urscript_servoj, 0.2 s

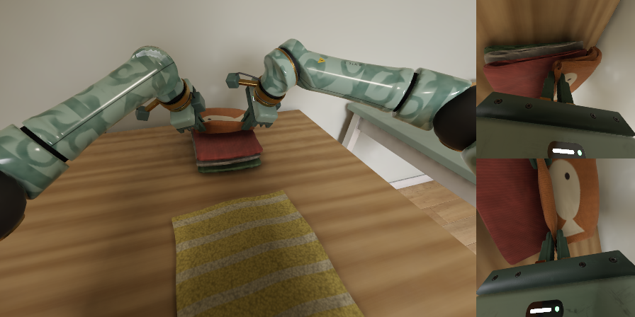R joints 120 37 -91 82 -118 75 -61, 740 -173 891, 51 22 -83, 86 -9 50, 7. L joints 108 1 -68 54 92 -85 -26, 756 -50 895, 46 -36 -81, 85 -9 52, 8. Torso joints 121. Base. Head -15 38. Camera 260 -22 1161, 76 -20 -62, -26 -97 0
servoj([2.0906, 0.6423, -1.5925, 1.4387, -2.0625, 1.3099, -1.0640]) # right
rq_move(239) # right
servoj([1.8907, 0.0220, -1.1846, 0.9492, 1.5975, -1.4770, -0.4547]) # left
rq_move(237) # left
set_torso([0.121])
set_base([0.000, 0.000, 0.0000])
set_head([-0.2626, 0.6646])

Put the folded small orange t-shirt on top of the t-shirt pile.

servoj([2.1079, 0.6958, -1.5928, 1.5628, -2.1321, 1.2872, -0.9831]) # right
rq_move(245) # right
servoj([1.8929, 0.1000, -1.2329, 1.1388, 1.5428, -1.4461, -0.3371]) # left
rq_move(243) # left
set_base([0.000, 0.000, 0.0001])
set_head([-0.2619, 0.6659])
